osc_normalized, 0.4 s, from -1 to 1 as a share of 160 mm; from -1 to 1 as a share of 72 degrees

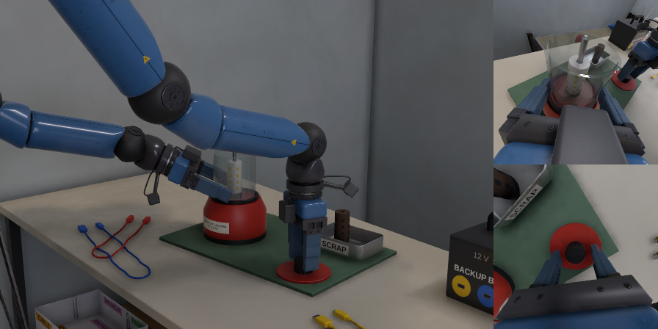R 579 -239 40, 0 0 -100, -31 -95 0, 56. L 587 16 117, 71 -57 -42, -63 -77 -1, 94. Base. Camera -302 -1194 570, 59 76 -26, 79 -61 0

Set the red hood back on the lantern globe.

[0.003, 0.001, -0.070, 0.000, 0.000, 0.000, -0.19, 0.000, 0.000, 0.000, 0.000, 0.000, 0.000, -1.00, 0.000, 0.000, 0.000]
